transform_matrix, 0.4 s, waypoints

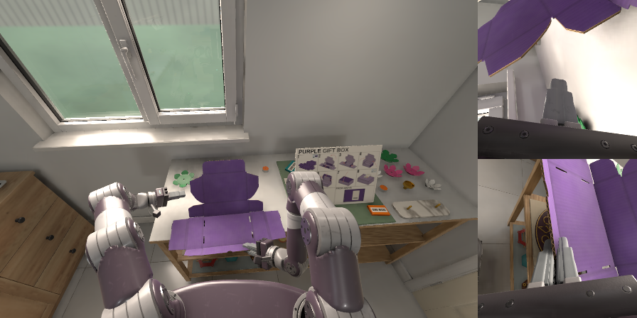R 317 -31 32, 43 70 -57, 76 7 65, 7. L 551 283 78, 44 -83 -33, -2 36 -93, 0. Base. Camera 25 2 826, 72 0 -69, 1 -100 0
right matrix: -0.496 0.755 0.428 0.317 0.713 0.073 0.698 -0.031 0.496 0.651 -0.574 0.032; gripper: 0.007
left matrix: -0.898 -0.023 0.440 0.551 -0.418 0.358 -0.835 0.283 -0.138 -0.933 -0.331 0.078; gripper: 0.000
base: 0.000 0.000 0.000

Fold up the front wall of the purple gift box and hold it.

right matrix: -0.093 0.996 -0.002 0.340 0.746 0.071 0.662 -0.008 0.660 0.060 -0.749 0.041; gripper: 0.000
left matrix: -0.913 0.145 0.383 0.535 -0.213 0.631 -0.746 0.297 -0.349 -0.762 -0.545 0.053
base: 0.000 0.000 0.001
